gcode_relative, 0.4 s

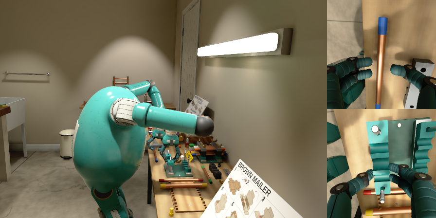R 279 -67 77, 1 1 -100, 99 -17 0, 25, tips 0 -21 145, 12 20 147, -12 21 146. L 265 232 24, -15 2 -99, 98 -14 -16, 30, tips 0 24 129, 12 -23 131, -12 -23 131. Base. Camera -98 -1307 607, 25 95 -19, 97 -25 3

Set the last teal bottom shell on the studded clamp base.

T1 G91 G1 X0.6 Y0.5 Z-37.1 A0.0 B0.0 C0.0 S9.9
T2 G91 G1 X0.0 Y0.0 Z0.0 A0.0 B0.0 C0.0 S29.7
